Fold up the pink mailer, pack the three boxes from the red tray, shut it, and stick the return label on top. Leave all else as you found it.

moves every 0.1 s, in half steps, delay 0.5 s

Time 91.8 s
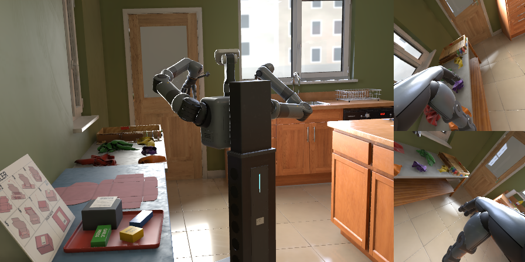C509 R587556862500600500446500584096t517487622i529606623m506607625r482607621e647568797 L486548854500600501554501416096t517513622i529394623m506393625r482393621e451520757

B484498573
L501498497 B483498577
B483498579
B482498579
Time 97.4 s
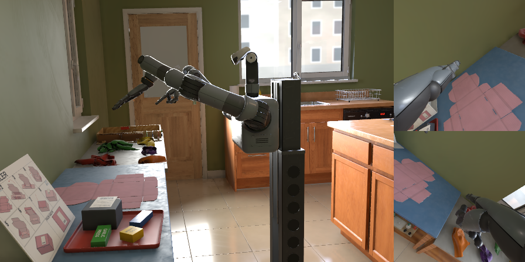C509 R465556802500600500401500490000t536581587i534644595m506530577r489524579e551568826 L427549709500600502600500509028t559397574i533358597m506347601r478356597e496521634

Rm500503496r500502496 L532502543540510485500i500499498e496524473
Rm500503496r500502496 L538496545546508483500i500499498e497528468
Rm500503497r500502496 L543486546553506478500e500534464
Rm500503497r500503496 L545472542560506474500e502536460
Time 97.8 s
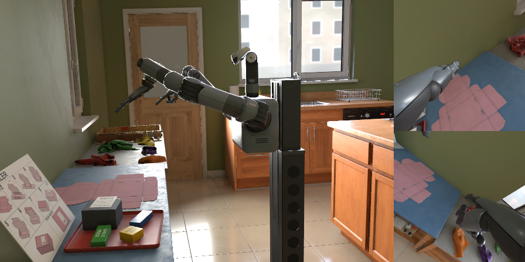C509 R465556802500600500401500490000t536581587i533643596m506534572r488527573e551568826 L430551715506598518600493503028t559397574i533358598m506347601r478356597e495523631

Rm500503498r500503497 L545456537565504470500e504540456
Rr500503497 L544442528570500467500e506542455
Rr500503497 L540428516573496462500e509546453
Rr500503497 L532416500579492456500e512550450
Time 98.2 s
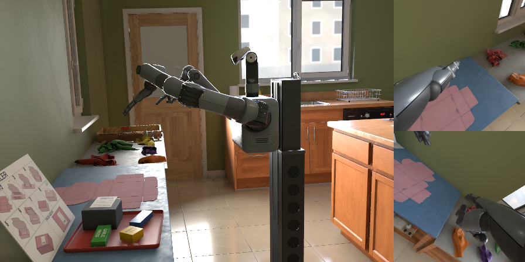C509 R465556802500600500401500490000t536581587i533643596m506538567r488529568e551568826 L439549726520585548598481492027t559397574i533360600m506347601r478356597e495529625

Rr500503497 L519406482580488450500e517548450
Rr500503497 L502402460581484445500e521550449
L484406438582480439500e527550448
L464416416580476433500e532552447
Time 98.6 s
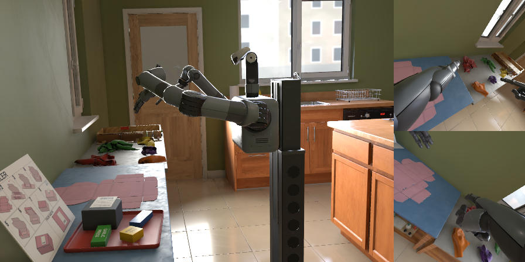C509 R465556802500600500401500490000t536581587i533643596m506541565r487533563e551568826 L449536734536545581591466478027t559397574i533360600m506347601r478356597e496537616

L446434396579472427500e534554450
L434458383576470424500e538550452
L426486381572470422500e538548460
L424514392565470422500e533538467
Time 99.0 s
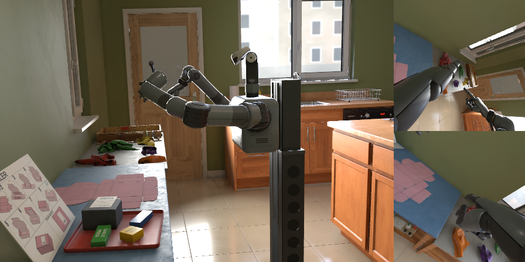C509 R465556802500600500401500490000t536581587i533643596m506541565r487537560e551568826 L450513726530477593578449462027t559397574i533360600m506347601r478356597e501547604

L429542413557470424500e522538483
L436568442543472425500e509536496
L450588469533476424500e499528506
L466614492522480419500e492524513
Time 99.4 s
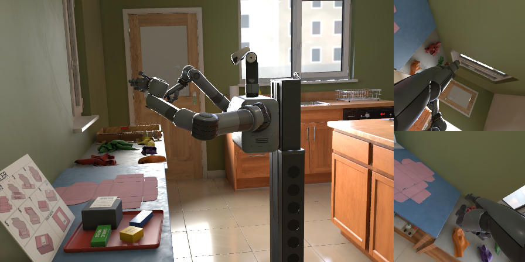C509 R465555802500600500401500490000t536581587i533643596m506541565r487537559e551568826 L435501702484427566555438445027t559397574i533360600m506347601r478356597e509557594

L484638499520482409500e493524512
L504652485531478396500e501520504
L513628462544470402500e510514493
L513588448551462419500e512506489
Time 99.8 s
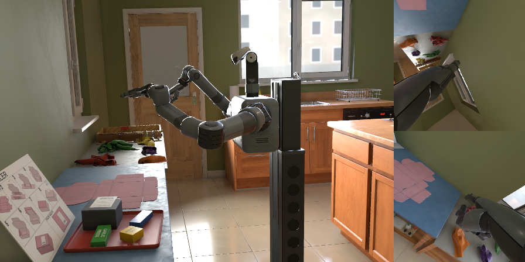C509 R465556802500600500401500490000t536581587i533643596m506541565r487537559e551568826 L419515687433434533531434432027t559397574i533360600m506347601r478356597e512563592

L512560443554456434500e512502489
L513550445553452442500e514504488
L516544448550452449500e512504492
L519540453549452452500e515500487
